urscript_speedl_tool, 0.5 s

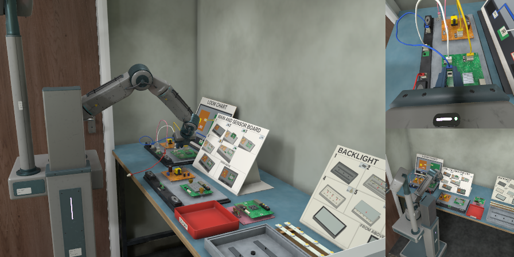R -71 531 1856, -30 71 64, 91 0 42, 14. Base. Camera 1431, 0 23 97, 100 0 0

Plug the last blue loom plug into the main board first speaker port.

speedl(in_tool([-0.026, -0.004, 0.006, 0.00, 0.00, 0.00]), a=5)
rq_move(255)
set_base([0.000, 0.000, 0.000])
